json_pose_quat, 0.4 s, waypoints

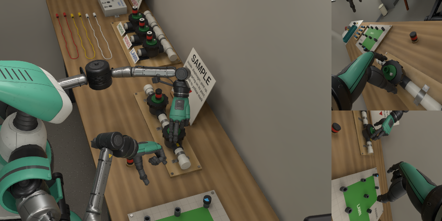R 469 -250 247, 32 -38 -87, 77 64 0, 56, tips 15 -2 124, 15 95 125, 6 43 74, -10 40 66, -21 39 59. L 627 39 102, 0 1 -100, 39 92 1, 96, tips 14 9 124, 23 -103 125, 6 -106 126, -10 -41 59, -22 -41 53. Base. Camera 230 -1069 1317, 22 69 -69, 96 -28 3
{"right": {"position": [0.469, -0.250, 0.247], "rotation": [0.234, 0.411, 0.874, -0.110], "gripper": 0.056, "thumb": [0.015, -0.002, 0.124], "index": [0.015, 0.095, 0.125], "middle": [0.006, 0.043, 0.074], "ring": [-0.010, 0.040, 0.066], "little": [-0.021, 0.039, 0.059]}, "left": {"position": [0.627, 0.039, 0.102], "rotation": [0.001, 0.196, 0.980, 0.005], "gripper": 0.096, "thumb": [0.014, 0.009, 0.124], "index": [0.023, -0.103, 0.125], "middle": [0.006, -0.106, 0.126], "ring": [-0.010, -0.041, 0.059], "little": [-0.022, -0.041, 0.053]}, "base": [0.000, 0.000, 0.000]}

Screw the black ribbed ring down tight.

{"right": {"position": [0.468, -0.251, 0.246], "middle": [0.006, 0.044, 0.073]}, "left": {"position": [0.625, 0.039, 0.100], "rotation": [0.000, -0.183, 0.983, 0.002], "thumb": [0.015, 0.011, 0.124], "index": [0.023, -0.106, 0.124], "ring": [-0.010, -0.041, 0.063], "little": [-0.022, -0.040, 0.057]}}
